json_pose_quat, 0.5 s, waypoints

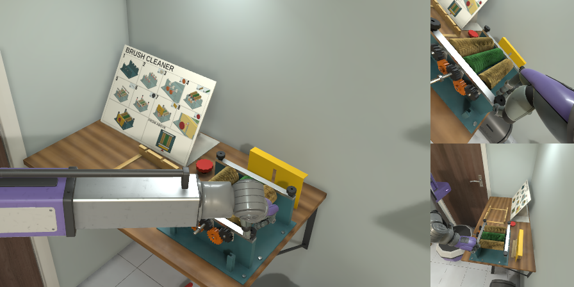R 646 -440 138, 0 0 -100, 97 25 0, 18, tips 16 30 122, 23 62 123, 6 65 123, -9 31 75, -18 31 67. Base. Camera -41 -810 955, 66 47 -59, 61 -79 5
{"arm": {"position": [0.646, -0.440, 0.138], "rotation": [0.000, 0.614, 0.789, -0.001], "gripper": 0.018, "thumb": [0.016, 0.030, 0.122], "index": [0.023, 0.062, 0.123], "middle": [0.006, 0.065, 0.123], "ring": [-0.009, 0.031, 0.075], "little": [-0.018, 0.031, 0.067]}, "base": [0.000, 0.000, 0.000]}

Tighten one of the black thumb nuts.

{"arm": {"position": [0.647, -0.439, 0.138], "rotation": [0.001, 0.814, 0.581, 0.001], "gripper": 0.002, "thumb": [0.019, 0.052, 0.113], "index": [0.023, 0.052, 0.120], "middle": [0.006, 0.051, 0.118], "ring": [-0.009, 0.029, 0.068], "little": [-0.016, 0.030, 0.059]}}
